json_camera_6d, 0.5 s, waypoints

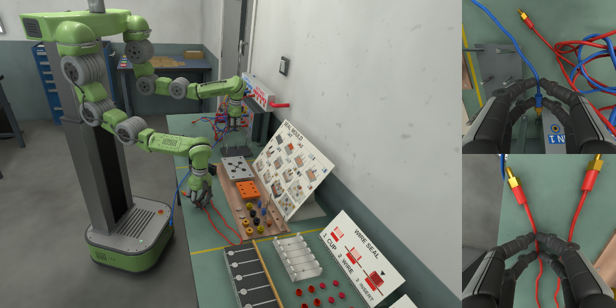R -126 198 1076, -6 85 52, 84 -24 49, 0, tips 18 -12 147, 18 2 147, -18 6 148, -18 -10 148. L 9 -140 1474, -9 83 56, -27 -56 78, 2, tips 19 7 147, 18 -11 148, -18 -11 146, -18 11 146. Base. Camera 756, 6 -85 -52
{"right": {"position": [-0.126, 0.198, 1.076], "rotation": [-0.545, -0.459, 0.701, 0.836, -0.243, 0.491], "gripper": 0.000, "thumb": [0.018, -0.012, 0.147], "index": [0.018, 0.002, 0.147], "middle": [-0.018, 0.006, 0.148], "ring": [-0.018, -0.010, 0.148]}, "left": {"position": [0.009, -0.140, 1.474], "rotation": [-0.959, 0.082, -0.270, -0.268, -0.559, 0.785], "gripper": 0.002, "thumb": [0.019, 0.007, 0.147], "index": [0.018, -0.011, 0.148], "middle": [-0.018, -0.011, 0.146], "ring": [-0.018, 0.011, 0.146]}, "base": [0.000, 0.000, 0.000]}

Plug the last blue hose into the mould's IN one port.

{"right": {"position": [-0.118, 0.202, 1.087], "rotation": [-0.262, -0.526, 0.809, 0.963, -0.090, 0.253], "gripper": 0.000, "thumb": [0.018, 0.007, 0.138], "index": [0.018, -0.024, 0.131], "middle": [-0.018, -0.024, 0.129], "ring": [-0.018, 0.022, 0.130]}, "left": {"position": [0.011, -0.139, 1.474], "rotation": [-0.959, 0.080, -0.270, -0.268, -0.561, 0.784], "gripper": 0.000, "thumb": [0.019, -0.023, 0.128], "index": [0.018, 0.031, 0.119], "middle": [-0.018, 0.026, 0.121], "ring": [-0.018, -0.027, 0.121]}, "base": [0.000, 0.000, 0.000]}
